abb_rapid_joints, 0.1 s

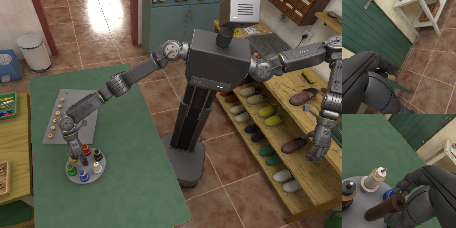R joints 33 47 -5 36 79 -73 -84, 498 -541 120, 0 0 -100, 77 64 0, 33, tips 12 16 105, 20 62 106, 5 62 106, -8 34 56, -18 33 50. L joints 32 123 -31 126 101 -43 23, 393 410 443, 0 0 -100, -100 0 0, 81, tips 13 10 103, 18 -89 104, 3 -90 105, -11 -90 102, -24 -88 86. Torso joints 926. Base. Camera 920 -145 1156, -61 -1 -79, -18 98 12
T_ROB_R: MoveAbsJ [33.4,47.4,-4.5,35.8,79.2,-73.4,-83.8], vmax, fine, tool0;
T_ROB_R: g_MoveTo 33.3;
T_ROB_R: Set_thumb [12.3,16.5,105.0];
T_ROB_R: Set_index [19.7,62.3,105.5];
T_ROB_R: Set_middle [5.4,62.4,105.6];
T_ROB_R: Set_ring [-8.0,33.8,55.6];
T_ROB_R: Set_little [-17.6,32.8,49.9];
T_ROB_L: MoveAbsJ [31.8,122.8,-31.4,126.1,101.2,-42.9,23.2], vmax, fine, tool0;
T_ROB_L: g_MoveTo 80.6;
T_ROB_L: Set_thumb [12.6,10.4,103.3];
T_ROB_L: Set_index [17.7,-89.1,104.2];
T_ROB_L: Set_middle [3.3,-89.5,105.2];
T_ROB_L: Set_ring [-10.6,-90.1,102.1];
T_ROB_L: Set_little [-23.7,-87.9,85.7];
Set_torso [925.8];
Set_base [0.0,0.0,0.0];

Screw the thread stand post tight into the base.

T_ROB_R: MoveAbsJ [32.4,47.5,-4.1,37.1,79.2,-72.7,-82.1], vmax, fine, tool0;
T_ROB_R: g_MoveTo 24.3;
T_ROB_R: Set_thumb [12.4,22.5,105.0];
T_ROB_R: Set_index [19.7,57.8,105.5];
T_ROB_R: Set_middle [5.4,57.4,105.6];
T_ROB_R: Set_ring [-8.0,33.9,54.9];
T_ROB_R: Set_little [-17.4,32.7,50.0];
T_ROB_L: MoveAbsJ [31.6,122.6,-31.2,126.0,101.2,-42.9,23.3], vmax, fine, tool0;
Set_base [-0.1,0.0,0.0];
